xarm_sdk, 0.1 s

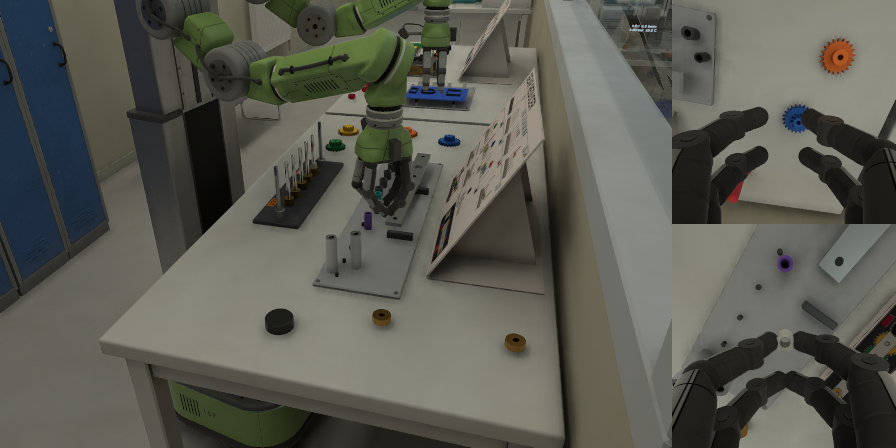R 523 -230 98, 0 0 -100, 69 72 0, 9, tips 18 -11 147, 18 14 147, -18 7 146, -18 -5 146. L 434 307 171, 0 0 -100, -34 94 0, 25, tips 18 21 146, 18 -21 147, -18 -21 147, -18 21 147. Base. Camera 848 -1028 544, -41 77 -49, 89 45 -3
right.set_servo_cartesian([523.4, -230.2, 98.5, 179.9, 0.2, 136.4])
right.set_gripper_position(60)
right.move_thumb(18.4, -11.1, 146.9)
right.move_index(18.4, 13.8, 146.6)
right.move_middle(-18.4, 6.6, 145.8)
right.move_ring(-18.4, -4.6, 146.1)
left.set_servo_cartesian([434.3, 307.1, 170.9, -179.9, 0.2, -160.2])
left.set_gripper_position(169)
left.move_thumb(18.1, 20.6, 146.5)
left.move_index(18.4, -20.5, 146.8)
left.move_middle(-18.4, -21.0, 146.9)
left.move_ring(-18.4, 20.9, 146.8)
base.move(0.0, 0.0, 0.0)

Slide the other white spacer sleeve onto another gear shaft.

right.set_servo_cartesian([489.0, -189.4, 105.8, 180.4, -0.3, 140.9])
right.set_gripper_position(0)
right.move_thumb(18.4, -1.9, 142.5)
right.move_index(18.4, -0.6, 140.5)
right.move_middle(-18.4, -4.6, 140.9)
right.move_ring(-18.4, 7.1, 140.3)
left.set_servo_cartesian([434.1, 307.1, 171.1, -179.9, 0.3, -160.3])
left.set_gripper_position(170)
left.move_thumb(18.1, 20.6, 146.4)
left.move_index(18.4, -20.8, 146.8)
left.move_middle(-18.4, -21.1, 146.9)
left.move_ring(-18.4, 21.0, 147.0)
